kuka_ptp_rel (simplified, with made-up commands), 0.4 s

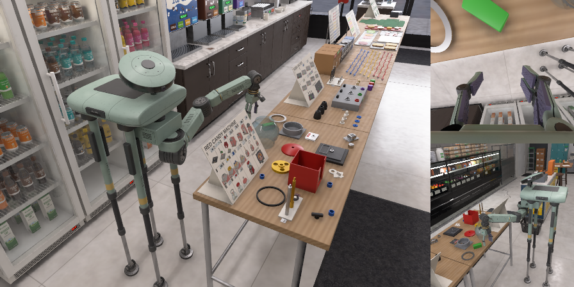R joints -101 103 79 48 91 107 65, 364 651 85, -6 4 -100, -21 -98 -3, 75. Torso joints 567. Base. Camera 1070 -1025 998, -43 73 -53, 87 49 -3

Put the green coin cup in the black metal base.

PTP_REL {A1 14.28, A2 1.68, A3 5.99, A4 -9.30, A5 5.08, A6 -1.33, A7 16.34}
GRIP(101.7)
